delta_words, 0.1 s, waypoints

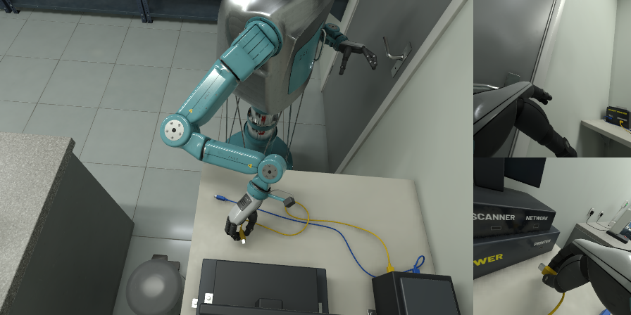R 45 881 246, 11 93 -35, -90 -5 -43, 11, tips 16 41 123, 19 69 124, 5 64 125. L 493 858 892, -3 30 -95, -84 51 19, 96, tips 15 12 123, 21 -106 124, 4 -106 125. Base. Camera 936, 2 87 49, 100 -3 0

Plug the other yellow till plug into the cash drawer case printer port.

R tipaway 0 close 11t501509497i502499499m499506499 L up 1 tipaway 0 B500500500
